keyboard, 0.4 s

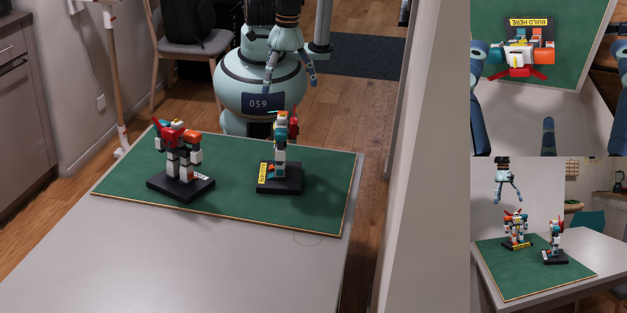R 125 564 1377, -3 100 0, 60 2 80, 142, tips 0 -80 147, 71 41 146, -71 41 146. Base. Camera 1603, 0 50 86, 100 0 0

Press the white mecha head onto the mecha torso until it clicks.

> a3 r24 w40
